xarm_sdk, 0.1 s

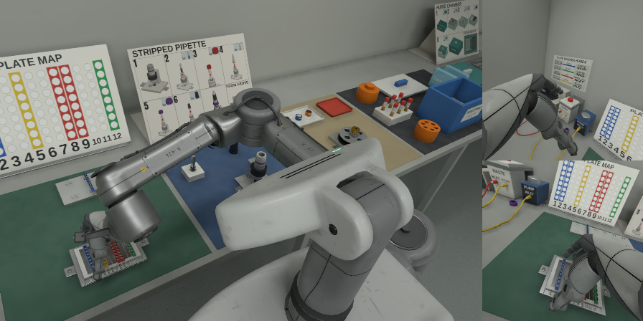R 477 198 48, -5 35 -94, 100 -3 -6, 65, tips 10 -4 134, 16 106 135, 7 47 80, -11 43 71. L 476 394 390, 77 -14 -62, -40 -86 -31, 104, tips 9 10 133, 25 -112 135, 6 -113 135, -11 -113 131. Base. Camera -60 221 765, 61 -45 -65, -51 -85 11
right.set_servo_cartesian([477.2, 197.7, 48.0, -176.2, -20.4, 87.2])
right.set_gripper_position(532)
right.move_thumb(9.6, -4.2, 133.8)
right.move_index(16.5, 106.4, 135.1)
right.move_middle(6.6, 47.3, 80.1)
right.move_ring(-10.6, 43.3, 71.4)
left.set_servo_cartesian([475.8, 393.8, 390.1, -153.3, -46.0, -44.9])
left.set_gripper_position(850)
left.move_thumb(8.8, 9.9, 133.1)
left.move_index(24.9, -112.5, 134.8)
left.move_middle(6.5, -112.5, 135.3)
left.move_ring(-11.4, -113.3, 131.3)
base.move(0.0, 0.0, 0.0)

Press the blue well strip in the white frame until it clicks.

right.set_servo_cartesian([448.3, 197.5, 51.5, -172.3, -17.2, 86.5])
right.move_thumb(9.7, -4.9, 133.9)
right.move_index(16.5, 106.3, 135.1)
right.move_middle(6.6, 47.3, 80.2)
right.move_ring(-10.5, 43.2, 71.0)
left.set_servo_cartesian([475.7, 394.2, 390.1, -153.2, -46.0, -45.0])
